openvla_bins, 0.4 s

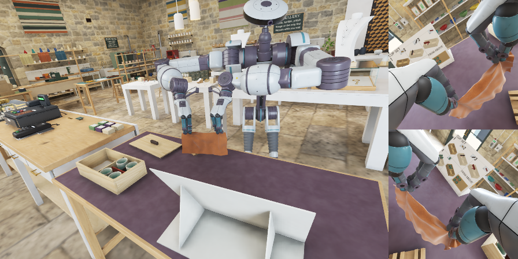R -32 7 1046, 11 92 39, 6 38 -92, 0, tips 19 50 153, 30 61 154, 6 60 154. L 126 3 1013, 11 92 39, 43 -39 81, 0, tips 19 -52 152, 26 -64 155, 6 -59 154. Base. Camera 1421, -11 -91 -39

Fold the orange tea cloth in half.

126 182 111 146 126 128 0 128 128 128 128 128 128 128 128 128 126 182 112 146 129 120 0 128 128 128 128 128 128 128 128 128 128 128 128
